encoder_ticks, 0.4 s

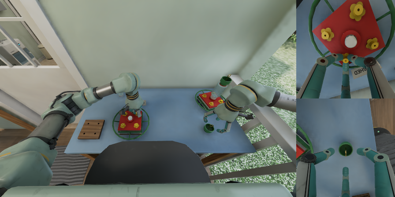R joints 91 75 -103 126 -126 95 74, 362 -368 94, 0 0 -100, -63 78 0, 65, tips 0 -40 147, 35 20 147, -35 20 147. L joints 65 23 -70 110 118 -129 32, 438 60 85, 0 -6 -100, 8 100 -6, 13, tips 0 14 146, 13 -8 147, -13 -7 147. Torso joints 366. Base. Camera 104 -3 598, 66 -1 -75, -1 -100 0
3084,2900,871,3478,615,3131,2890,65,0,-40,147,35,20,147,-35,20,147,2792,2314,1251,3301,3390,584,2411,13,0,14,146,13,-8,147,-13,-7,147,366,0,0,2048

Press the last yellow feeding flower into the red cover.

3083,2900,871,3478,615,3131,2890,65,0,-41,147,35,20,147,-35,21,147,2787,2314,1251,3298,3384,584,2407,0,0,15,145,11,-6,144,-11,-6,144,366,0,0,2048
